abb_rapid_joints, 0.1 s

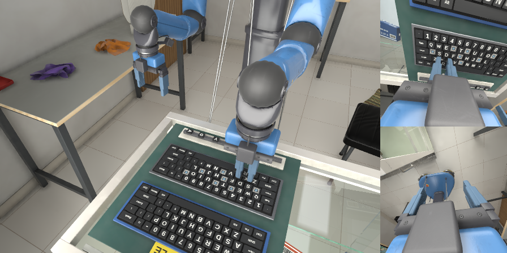R joints -6 3 112 0 -114 6, 438 -176 1017, 1 0 -100, 0 -100 0, 94. L joints 4 32 73 0 -106 5, 620 252 1040, 0 0 -100, 16 -99 0, 15. Torso joints 837. Base. Camera 978 360 1485, -62 -44 -66, -56 83 -2
T_ROB_R: MoveAbsJ [-6.5,2.6,112.2,-0.2,-114.2,6.4], vmax, fine, tool0;
T_ROB_R: g_MoveTo 94.0;
T_ROB_L: MoveAbsJ [3.8,32.4,73.1,-0.1,-105.7,5.3], vmax, fine, tool0;
T_ROB_L: g_MoveTo 15.1;
Set_torso [837.1];
Set_base [0.0,0.0,0.0];

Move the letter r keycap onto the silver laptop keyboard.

T_ROB_R: MoveAbsJ [-6.5,2.5,112.4,-0.1,-114.3,6.4], vmax, fine, tool0;
T_ROB_L: MoveAbsJ [2.5,37.5,62.9,0.0,-100.2,6.6], vmax, fine, tool0;
T_ROB_L: g_MoveTo 12.9;
Set_base [-0.2,0.2,0.0];
